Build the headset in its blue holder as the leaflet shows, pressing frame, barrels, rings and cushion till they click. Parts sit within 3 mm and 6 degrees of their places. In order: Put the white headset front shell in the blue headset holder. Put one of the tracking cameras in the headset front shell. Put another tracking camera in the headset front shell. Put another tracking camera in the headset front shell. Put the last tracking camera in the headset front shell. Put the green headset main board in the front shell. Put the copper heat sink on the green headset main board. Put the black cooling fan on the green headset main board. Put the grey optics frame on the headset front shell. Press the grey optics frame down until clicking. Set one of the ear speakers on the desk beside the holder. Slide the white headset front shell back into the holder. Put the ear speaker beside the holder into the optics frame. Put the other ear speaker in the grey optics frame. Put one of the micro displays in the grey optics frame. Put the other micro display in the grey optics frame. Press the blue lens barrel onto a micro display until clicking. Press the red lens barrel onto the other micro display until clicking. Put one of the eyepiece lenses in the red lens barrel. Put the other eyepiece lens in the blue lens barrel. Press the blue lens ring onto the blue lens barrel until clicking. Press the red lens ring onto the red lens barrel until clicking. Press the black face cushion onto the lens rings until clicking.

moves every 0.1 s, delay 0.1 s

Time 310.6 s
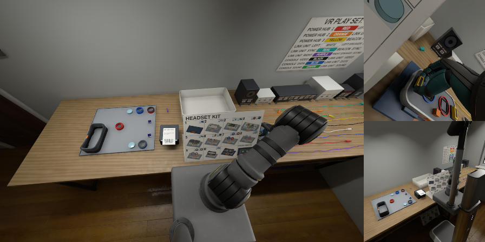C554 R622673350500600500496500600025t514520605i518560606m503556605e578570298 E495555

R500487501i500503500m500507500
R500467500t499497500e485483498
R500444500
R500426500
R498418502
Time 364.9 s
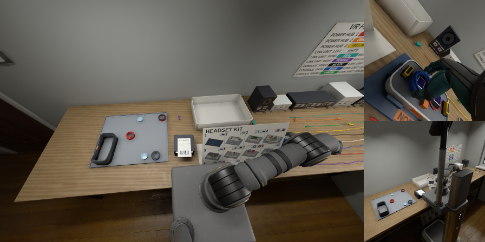C554 R656673332500600501490499599047t514510604i518569605m503569605e594591289 E495555

hold
hold
R499501500
hold
R499500500
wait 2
R499500500t502530493i499481497m500489498
R499499500t500510499i500494499m500496499
Rt500499500i500501500m500501500
R499498500t500499500i500501500
R500497500t500499500i500502500m500502500
R500496500t500499500i500502500m500502500
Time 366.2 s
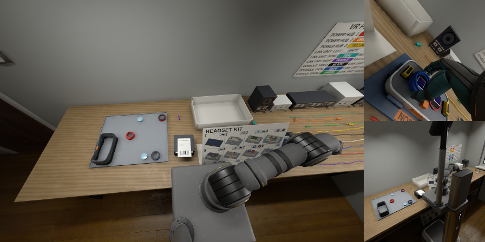C554 R655673332500600500490500600052t513507604i518572605m503571605e594591288 E495555

R500492501t500494499i500505500m500505500
R499485501t500490500i500510500m501510500
R499465501t500493500i500508500m501508500
R499442501i500503500m500503500
R499425501i500498500
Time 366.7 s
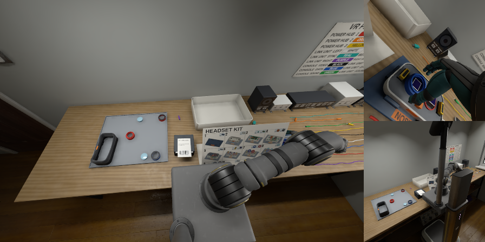C554 R655667332500600500490500600070t513499604i518581605m504580605e593588288 E495555

R498418502t500501500m500499500
R491420510
R481427520
R467446536500499501500
R455467550500498501500
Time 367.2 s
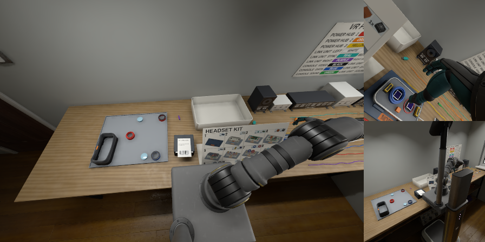C554 R653637336500600500490500600067t513499604i518579605m504579605e586574288 E495555

R448484559
R444493564500497500500
R442497565
R442499565500497500500
R441499565
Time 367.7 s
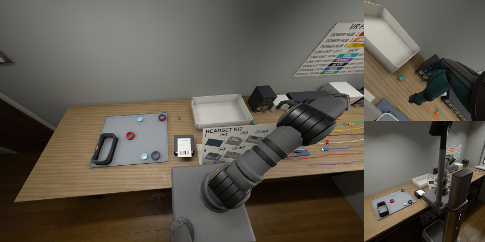C554 R633631359500600500487500599067t513499604i518579605m504579605e575565294 E495555

R441500564500497500500
R438500561
R434500556500497500500e472497521
R429500549
R424499541500498500500
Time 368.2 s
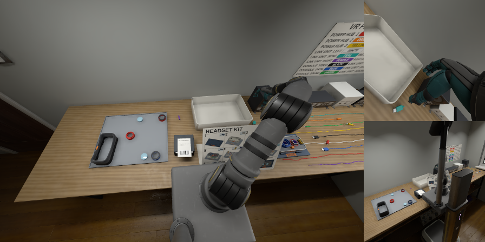C554 R609631382500600499484501599067t513499604i518579605m504579605e565563302 E495555

R421500535500498500500
R419499531501497500500
R418500529
R418499529501497500500
R418499529
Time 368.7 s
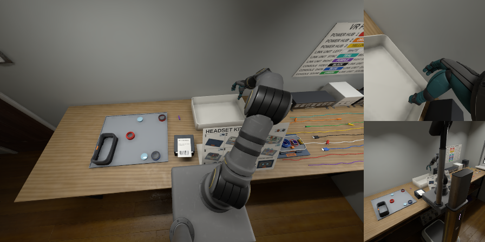C554 R579632396500600500481500598067t513499604i518579605m504579605e553559306 E495555

R418499528500497500500
R417500525
R416500521500498500500
R415500512500498501500
R414499504500498501500
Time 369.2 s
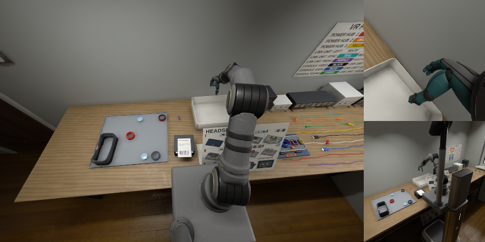C554 R547632406500600500478500598067t513499604i518579605m504579605e541559309 E495555

R414499495500497501500
R414499490
R415500487500497500500
R415500486
R415499485500498500500
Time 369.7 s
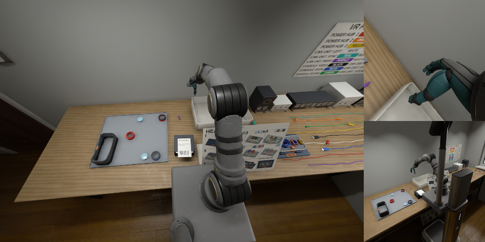C554 R513632405500600499475500597067t513499604i518579605m504579605e527557307 E495555

R415499484500498500500e459505489
R415499483501497500500e458507489
R416500481
R418500475500497500500
R421501468
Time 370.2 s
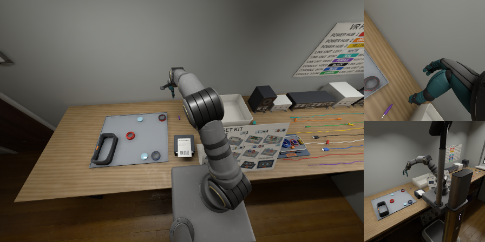C554 R480631399500600500472500596067t513499604i518579605m504579605e512559303 E495555

R425502459500497500500
R429502452
R432503448500498501500
R433503446500498501500
R434503446500498501500
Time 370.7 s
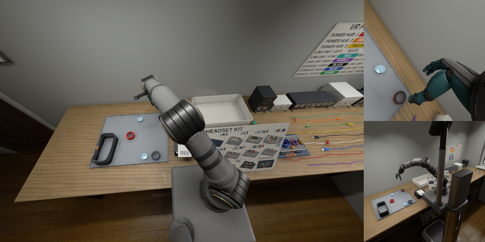C554 R451633382500600500469500595067t513499604i518579605m504579605e499561294 E495555

R437502448500497500500
R454502462
R474501478
hold
hold
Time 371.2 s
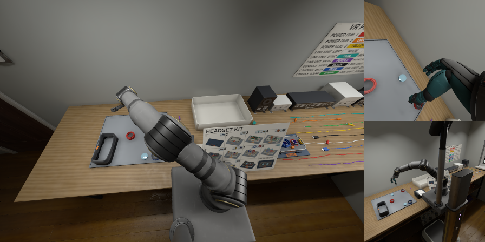C554 R432633367500600500467500594067t513499604i518579605m504579605e491563285 E495555

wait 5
R502499501
hold
hold
R482500484
R463503468500499501500
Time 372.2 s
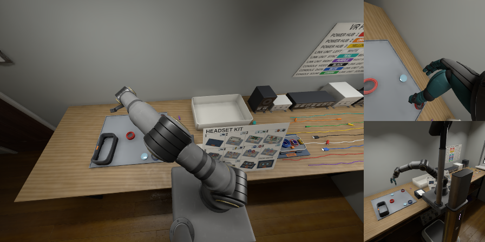C554 R432633367500600500466500594067t513499604i518579605m504579605e491563285 E495555

R450516458
R451532458500498500500
R464552470
R479568482
R491579492
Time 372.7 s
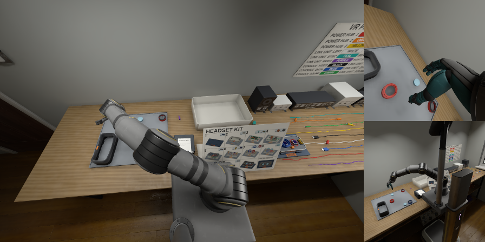C554 R416641354500600500465500594067t513499604i518579605m504579605e483570279 E495555

R497582496
R500572499
R501556500
R501537500
R502523500
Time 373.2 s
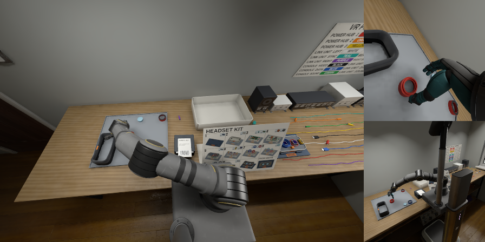C554 R414670352501600500465500594067t513499604i518579605m504579605e475585281 E495555

hold
hold
hold
hold
hold
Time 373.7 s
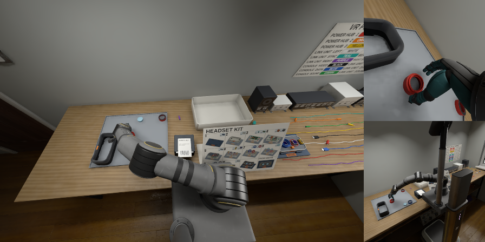C554 R414676352500600500465500594067t513499604i518579605m504579605e474589281 E495555

R499506501
R498512502
R498517502
R499519501
R500514500
hold
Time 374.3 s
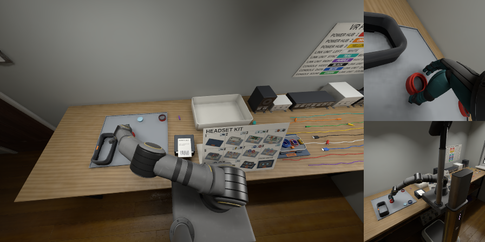C554 R413680352500600500465500594067t513499604i518579605m504579605e473592282 E495555

hold
hold
hold
Rt500504500i500497500m500497500
Rt500507500i500494500m500495500
Rm500495500
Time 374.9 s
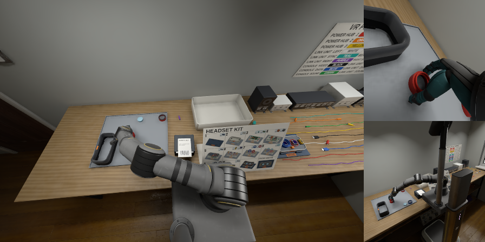C554 R413683352500600500465500594066t513500604i518578605m504579605e473594282 E495555

Rt499506500i500494500m500495500
Rt499506500i500495500m500495500
Rt500505500i500494500m500495500
Rt500500501i499500500m500495500
Rt500505500i500497500m500499500
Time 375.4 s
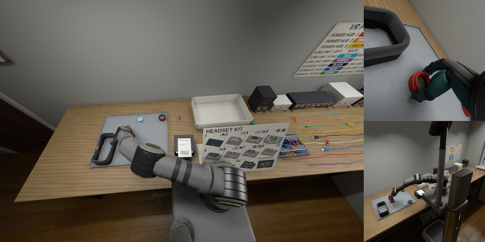C554 R413683352500600500465500594051t513507604i518570605m504571606e473594282 E495555

Rt501513499i500493500m500498499
Rt501521497i500488499m500496499
Rt501521497i499487499m500494499
Ri499486498m500492499
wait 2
R501493501t501520497
R501483501
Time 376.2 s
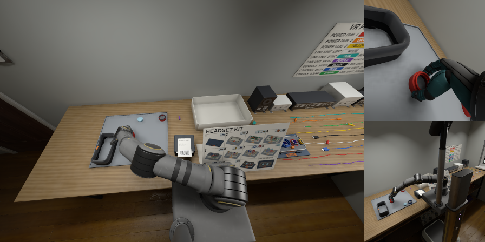C554 R413683352500600500465500594048t512509604i518569605m503570605e473594282 E495555

R501460500
R501438500
R501421500e514456489
R502414500e517456490
R502411500
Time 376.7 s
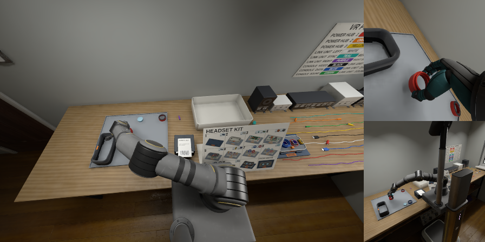C554 R413667352500600500464500593048t512509604i518569605m503570605e476584280 E495555

R503411501
R510414507500501500500
R519420516
R535440530500503500500
R550461543500505500500
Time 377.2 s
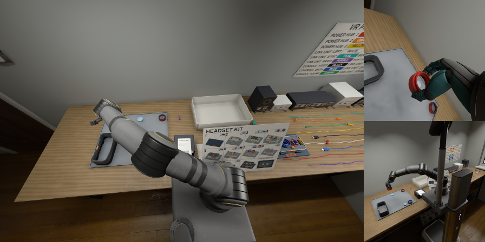C554 R415634353500600500465500594048t512509604i518569605m503570605e484569279 E495555

R560481552500506500500
R565492557500507500500
R567497558500507500500
R568499559500507500500
R568499559500507500500
